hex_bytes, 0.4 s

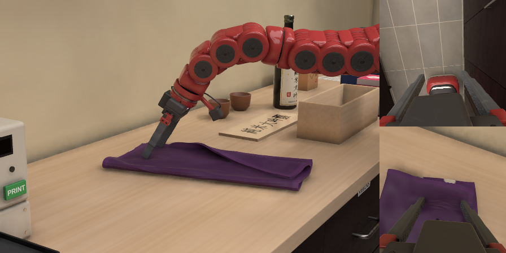R -77 385 1352, -47 87 18, 32 -3 95, 79. L 413 332 836, 0 100 0, -84 0 54, 80. Camera 407, 0 24 97, 100 -1 0

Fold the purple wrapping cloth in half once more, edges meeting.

8468F66128347C181C02F800801800800800800000
